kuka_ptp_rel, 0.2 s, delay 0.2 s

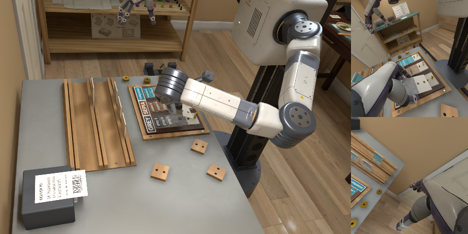R joints 92 41 -79 120 -118 92 -105, 520 -115 192, 0 0 -100, 100 0 0, 96, tips 15 -12 123, 21 106 124, 4 106 125, -13 107 122, -28 104 102. L joints 62 55 -57 90 116 -93 -51, 466 252 89, -33 -1 -95, 1 100 -2, 33, tips 15 -12 124, 15 -77 126, 6 -44 67, -10 -41 60, -21 -40 54. Torso joints 638. Camera 799 936 731, -33 -67 -67, -94 29 17

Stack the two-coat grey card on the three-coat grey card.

L: PTP_REL {A1 -1.30, A2 -0.90, A3 -0.75, A4 -0.72, A5 1.25, A6 -0.73, A7 1.41}
L: GRIP(18.7)
